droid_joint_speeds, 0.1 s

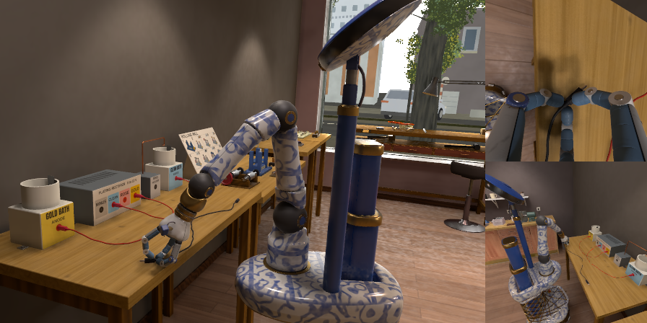R joints -44 5 -12 129 -23 19 96, 456 209 865, 49 14 -86, 65 -72 25, 14, tips 0 -13 132, 16 9 132, -11 8 132. Torso joints 383. Base. Camera 207 1230 1374, 1 -98 -20, -100 -2 4

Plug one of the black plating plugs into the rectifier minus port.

[-0.01, 0.00, 0.00, 0.00, -0.01, 0.00, 0.01, 0.91, 0.000, -0.038, -0.001, 0.000, 0.000, 0.000, -0.018, 0.009, 0.001, 0.000, 0.000, 0.000, 0.00]
